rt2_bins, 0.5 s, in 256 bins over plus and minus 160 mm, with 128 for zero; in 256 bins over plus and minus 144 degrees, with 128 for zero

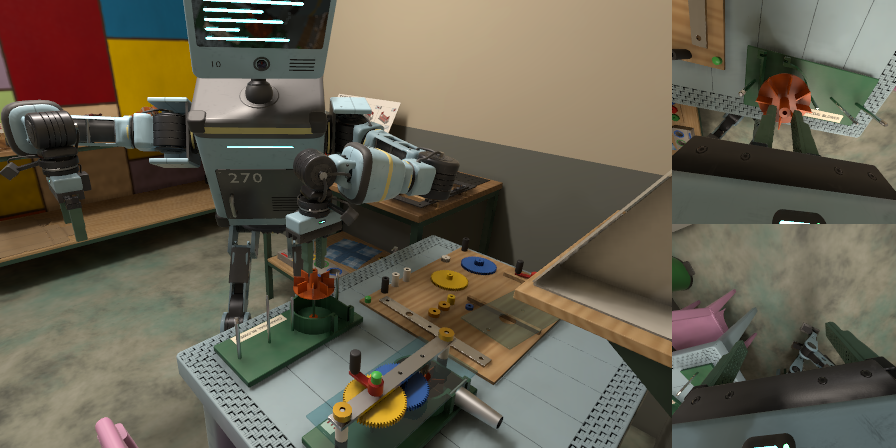R 393 -389 932, 1 0 -100, -81 -58 -1, 110. L 491 128 878, 0 0 -100, 61 -79 0, 22. Base. Camera 1263 96 1308, -91 9 -40, 9 100 2

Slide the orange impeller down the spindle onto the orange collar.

0 128 128 128 128 128 128 0 128 128 128 128 128 128 232 128 128 128
